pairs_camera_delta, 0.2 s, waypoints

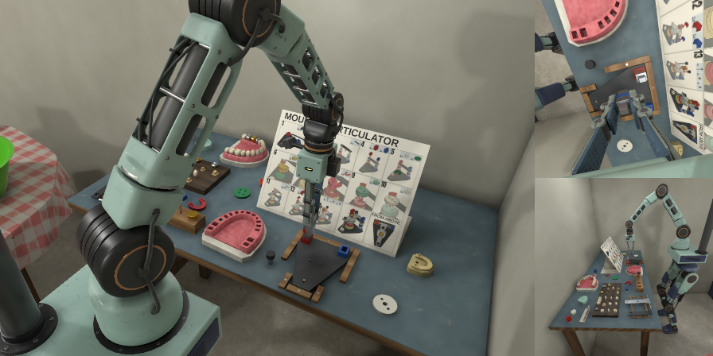R 106 90 960, -3 86 52, 47 -44 76, 21. Base. Camera 1586, 1 -83 -56

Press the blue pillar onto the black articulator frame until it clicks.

position x=+50 y=+19 z=+7 rotation rx=+1.9 ry=+0.6 rz=-0.8 grip=-9
